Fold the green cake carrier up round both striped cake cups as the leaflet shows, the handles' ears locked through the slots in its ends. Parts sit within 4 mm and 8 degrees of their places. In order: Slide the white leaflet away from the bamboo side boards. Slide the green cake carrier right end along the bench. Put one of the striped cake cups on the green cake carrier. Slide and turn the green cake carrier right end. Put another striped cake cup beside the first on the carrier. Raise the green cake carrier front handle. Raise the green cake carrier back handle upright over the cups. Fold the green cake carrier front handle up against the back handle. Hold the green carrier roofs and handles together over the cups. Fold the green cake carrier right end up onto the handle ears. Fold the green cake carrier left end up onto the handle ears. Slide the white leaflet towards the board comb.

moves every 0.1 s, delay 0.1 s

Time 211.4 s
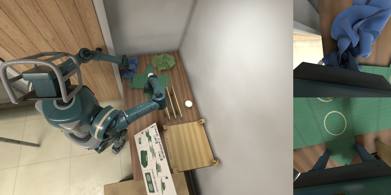C566 R518794395493600500600507500083e527699332 L467793450503596528600500490036e403702417

hold
R500501500 L501492497
R500501500500500498500 L501477492
R500502500500500497500 L507471485499504500500
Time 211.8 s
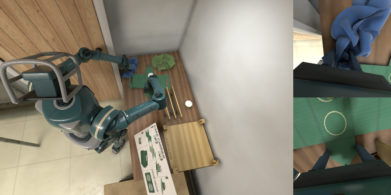C566 R518794395494600500600506500083e526698332 L467789448503596528600500490040e402699418

R500502500499500496500 L517480477496510501500
R500502500499500497500 L527492470493514502500
R500502500500500497500 L531498468492515502500
L524500476494512501500
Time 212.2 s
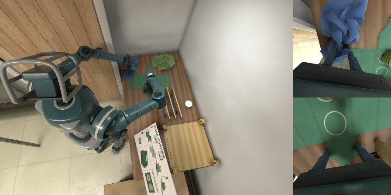C566 R518795395500600500600500499083e526698333 L477783438505598519596500473040e407698415

L512501488497506501500
hold
hold
hold
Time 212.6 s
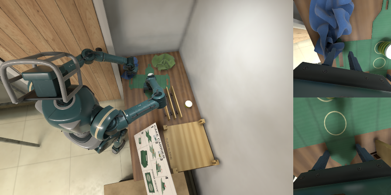C566 R518795395500600500600500499083e526698333 L480783435505598517595500468040e410699413

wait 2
L500514501
L499526501
L499527499
L499518500
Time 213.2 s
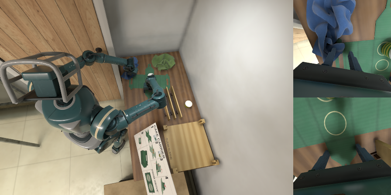C566 R518795395500600500600500499083e526698333 L480790435505598516595500468040e411705410

L499510500
hold
R500501500
L500502500500500500487
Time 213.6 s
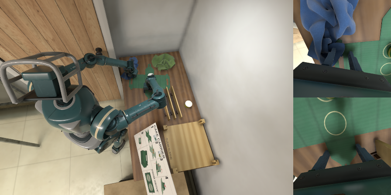C566 R518795395500600500600500499083e526698333 L479793435505598517595500468040e411706410

hold
hold
hold
L501502499499500499486
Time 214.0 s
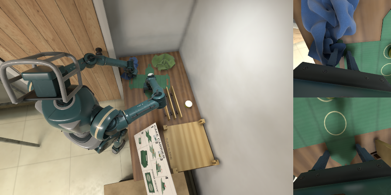C566 R518795395500600500600500499083e526698333 L479793435505598517595501468028e411706410

hold
hold
hold
L501502498500500500493
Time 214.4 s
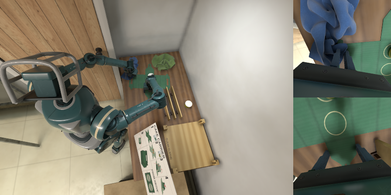C566 R518795395500600500600500499083e526698333 L479793435505598517595500468014e411706410

L501502498500500500493
hold
L501503499499500499495
hold
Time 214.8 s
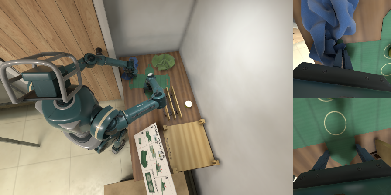C566 R518795395500600500600500499083e526698333 L479793435505598517595501468002e411706410

hold
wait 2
L500502499
hold
L501501499
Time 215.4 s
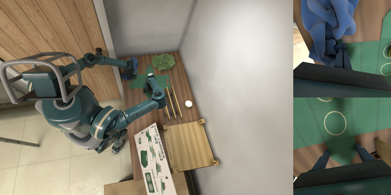C566 R518795395500600500600500499083e526698333 L479793435506598517595500468002e411706410

L500498498
L500495496
L499492496
L499488496
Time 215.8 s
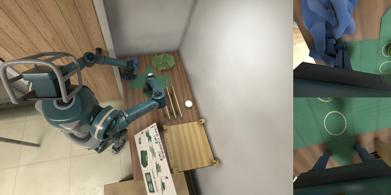C566 R518795395500600500600500499083e526698333 L479791434506598517595500468002e410704411

L499487496
L499489495
L499493497
hold
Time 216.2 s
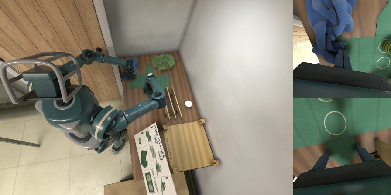C566 R518795395500600500600500499083e526698333 L479787432506598517595499468002e409701413

hold
hold
L499492501
L497484503
L496480506
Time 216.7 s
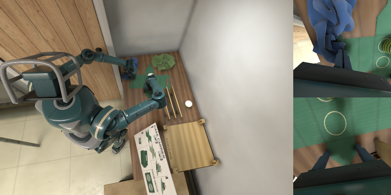C566 R518795395500600500600500499083e526698333 L479784432506598517595499468002e407698414

L496483506500501501500
L497485507e498487503
L497488506
L498493504
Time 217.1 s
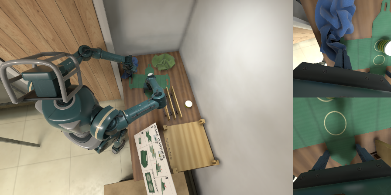C566 R518795395500600500600500499083e526698333 L477777435506598517594500467002e406693416

hold
L500500500
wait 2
L496499501
L491498502
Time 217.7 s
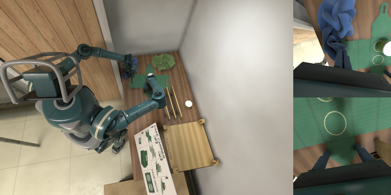C566 R518795395500600500600500499083e526698333 L476776435506598517594500467002e405692417

L487499504
L486500504
L487500504
L489501504
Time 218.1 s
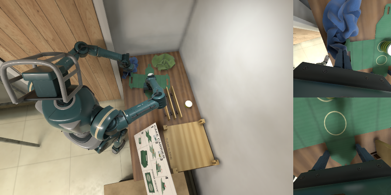C566 R518795395500600500600500499083e526698333 L470776437506598517594500467002e400690420

L493501503
hold
hold
hold
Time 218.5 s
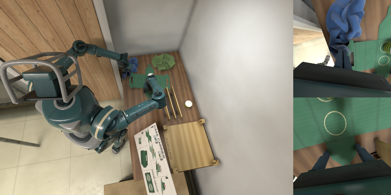C566 R518795395500600500600500499083e526698333 L469776437506598517594500467002e398690421

hold
L494503501
L488506502
L486509502
L486510502
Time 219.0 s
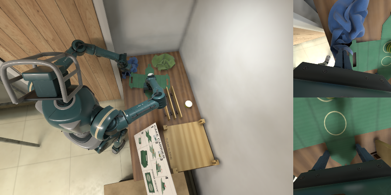C566 R518795395500600500600500499083e526698333 L465778438506598517594500467002e395690422

L487511502
L488510502
L493506501
L497502501
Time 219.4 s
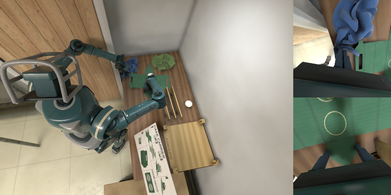C566 R518795395500600500600500500083e526698333 L460782438506598516594500467002e392691424

hold
hold
L507494495
L515489488
L522486483
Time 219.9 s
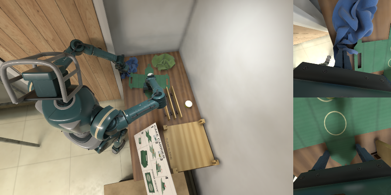C566 R518795395500600500600500500083e526698333 L463780436506598517594500467002e394690423

L523488482
L523490483
L520493486
L515496489
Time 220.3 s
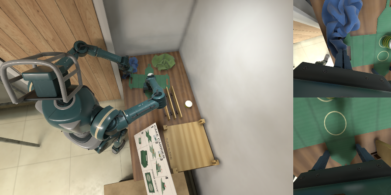C566 R518795395500600500600500500083e526698333 L472776429505598517594500467002e402690419

L510498493
L505499497
L502499499
hold
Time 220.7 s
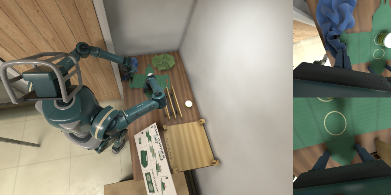C566 R518795395500600500600500500083e526698333 L475775428506598516594500467002e404690417

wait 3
L499500500
L493500501
L486501502
L481503504
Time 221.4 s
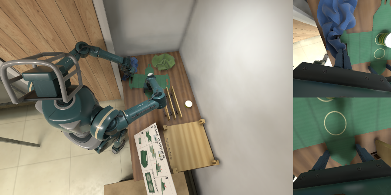C566 R518795395500600500600500500083e526698333 L472775428506598517594500467002e402689419

L480505506
L479508508
L479511508
L481512508
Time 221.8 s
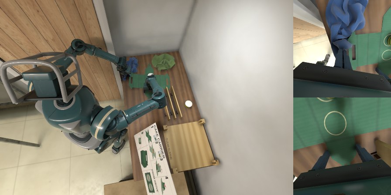C566 R518795395500600500600500500083e526698333 L464778430506598517594500467002e395688423

L484511507
L490507505
hold
hold
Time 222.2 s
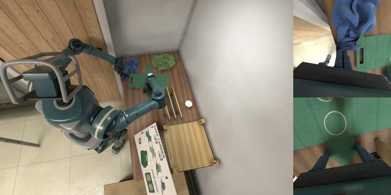C566 R518795395500600500600500500083e526698333 L459781432506598516594500467002e391689424

hold
L495502501e500496500
L490504502e496496502
L488504504e491499504
L488504504e491500504
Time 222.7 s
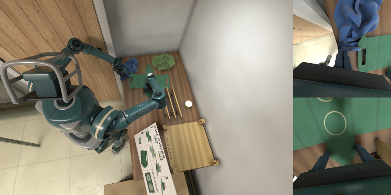C566 R518795395500600500600500500083e526698333 L456783433506598516594500467002e390688425

L493503502
hold
hold
hold
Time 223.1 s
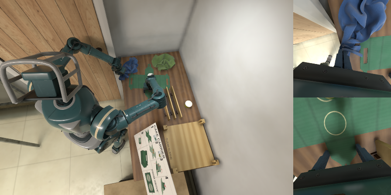C566 R518795395500600500600500500083e526698333 L454783433506598516594500467002e388688425

hold
hold
hold
R501500499500499500500
R502500497500497500500
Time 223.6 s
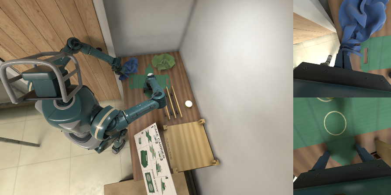C566 R518795395500600500600500500083e526698333 L454783433506598516594500467002e388688425

R504500494500494500500
R505500491500492500500 L501499501501499500500
R506500489500490500500 L506496506502498499500
R507500488500489500500 L512493512503497499500
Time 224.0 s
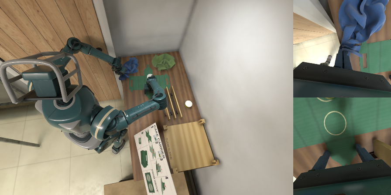C566 R520795391500600500599500511083e528697330 L455783434506598518595500469002e389688425

R506500488500489500500 L515492516503496499500
R505500488500491500500 L516494517503495499500
R504500490500493500500 L517496517503495499500
R503500492499495500500 L515498516503495499500
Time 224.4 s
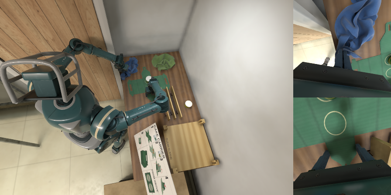C566 R523795387500600500597500524083e530696326 L462780442506597522597500475002e394689423

L509499510
R500500498500499500500 L503500504
hold
hold
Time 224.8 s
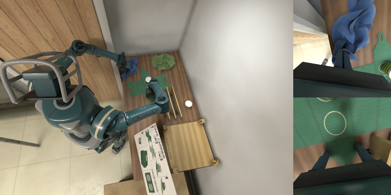C566 R523795386500600500596500527083e530696325 L464780444506597524597500477002e396691422

L500500500500499500500
hold
hold
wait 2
R501500498500499500500 L504500505500499500500
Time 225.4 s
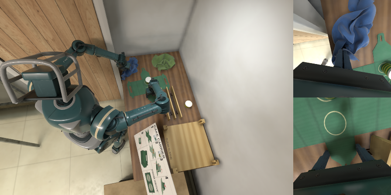C566 R523795386500600500596500527083e530696325 L464780444505597524598500478002e396691422

R502500496500498500500 L507499510501498500500
R502500494500497500500 L509499513501497499500
R502500492500496500500 L509499513502497499500
R502500489500495500500 L508502512502498500500
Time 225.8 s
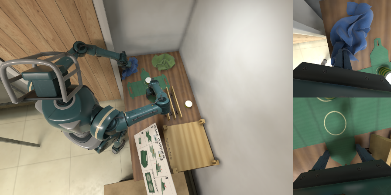C566 R524795384500600500595500530083e531696323 L466780449505597525598500481002e399693421

R503500487500494500500 L508505511502498500500
R503500485500492500500e505503483 L507508509501498499500
R503500483500490500500e505504482 L506510508501498499540
R500500484500488500500
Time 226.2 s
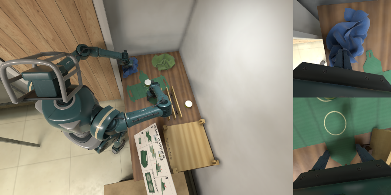C566 R525795378500600500592500539083e533696316 L469782453505596527599500484003e403698418

R496500487499486500500 L501503501
R490500489499486500500 L500501501500500500500
R485500491500487500500
R480500490500490500500
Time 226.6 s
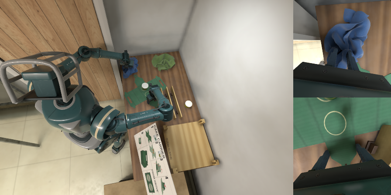C566 R523795373500600500582500557083e534695313 L470783454504596528599500485038e403698417

R477500489500494500500e501503494 L500497499
R477500488e501507491 L499485496
R478500487500499501500 L498473492500500500534
R480500487500500501500 L499468487
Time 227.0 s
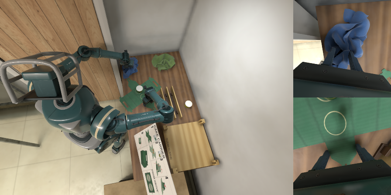C566 R514795368500600500578500563083e535697309 L470779453505596528599500485042e401694419

R483500489500501500500 L501472483499499500500
R487500491 L502480481497495500500
R489500492500501501500 L504488480494491500500
R491501493500501501500 L506494477493490501500
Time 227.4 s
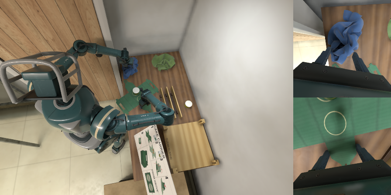C566 R507794363500600500578500562083e535697307 L470769446504597525599499489076e401687419

R494501495500501500515 L507498475493490501500
R496501497 L506500474493490500500
L507499474493489500500
L507499474493489500500
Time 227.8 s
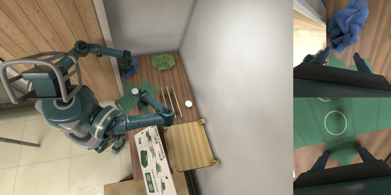C566 R505795361500600500579500561095e535697307 L473768435501599515600498505076e404688417

R502497501500502500486 L508500474493490500500
R505480502502511501500 L507500474492490500500
R510461503505521503500 L507500474493490499500
R523458501507526503500 L507501473493490498500
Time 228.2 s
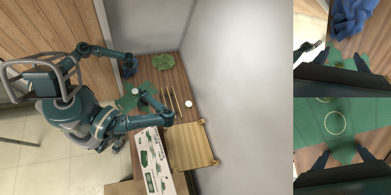C566 R506789361499600502585499552084e536694301 L477768425500600504598500520076e407689416

R536465501507527502500 L508502471493490498500
R544472501507527501500 L508504471494490498500
R547474502507527500500e498496481 L508505471494490497500e504501497
R548476501506527500500e496494477 L508505471493490497500
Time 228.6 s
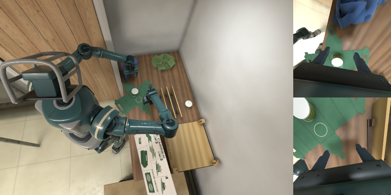C566 R521775362499599513599499515084e536690286 L481769413503600495594499535076e408690414

R549477500507526500500e496495480 L508505471493489497500
R552483500507526499500e497497485 L508505471494489497500
R554489500507526498500e498498492 L508505470494490497500
R555496500507526498500 L508506471493490497500
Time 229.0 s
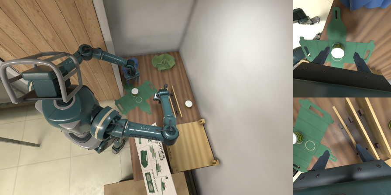C566 R543766364506597522597500476084e535689280 L485771400509599487587498549076e409692413

R556499500506526497500 L508507472494490497500
R555501499505526496500 L506514479495493498500
R555503499505525495500 L504521487497496499500
R554509498505523495500 L501516495
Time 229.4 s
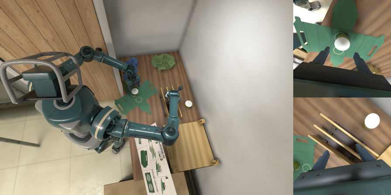C566 R566766364519595526581500442084e536690282 L488776390515597480581500559076e411696412

R553513499504521495500 L500506498500499499500
R552515498503519495500
R553516498502519494500e502508530
R553517498502519494500e501511536
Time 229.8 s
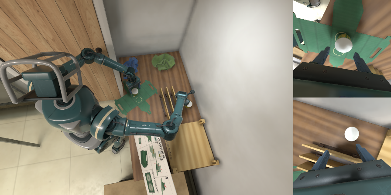C566 R589771364532592524560500420084e537693292 L488778389516597480580499560076e411697412

R548515499503518495500
R530510499502512497500
R511504500
hold
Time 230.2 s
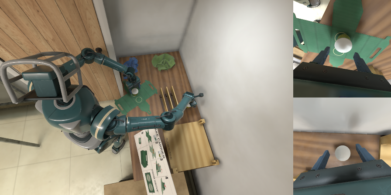C566 R605776364541589519541501409084e536698302 L488778389516597480580499560076e411697412

hold
hold
hold
R499519502 L501515500
